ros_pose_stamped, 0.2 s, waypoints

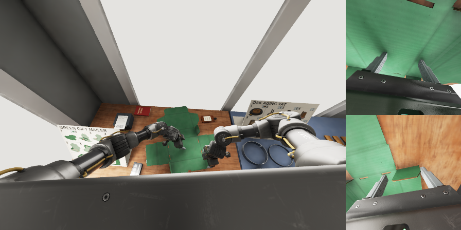R 281 -230 53, 0 0 -100, -99 -12 0, 89. L 413 -87 18, 5 -42 -91, 99 12 0, 85. Base. Camera 118 -3 848, 54 -3 -84, -5 -100 0
right_pose: {position: {x: 0.2809, y: -0.2301, z: 0.0534}, orientation: {x: 0.747, y: -0.665, z: 0.002, w: 0.001}}
right_gripper: {position: 0.0885}
left_pose: {position: {x: 0.4134, y: -0.0870, z: 0.0178}, orientation: {x: 0.648, y: 0.730, z: -0.144, w: 0.162}}
left_gripper: {position: 0.0848}
base: {forward: 0.0000, left: 0.0000, turn_left: 0.000}

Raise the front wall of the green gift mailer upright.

right_pose: {position: {x: 0.3008, y: -0.2284, z: 0.0769}, orientation: {x: 0.747, y: -0.665, z: 0.002, w: 0.001}}
right_gripper: {position: 0.0882}
left_pose: {position: {x: 0.4123, y: -0.0869, z: 0.0101}, orientation: {x: 0.649, y: 0.730, z: -0.142, w: 0.161}}
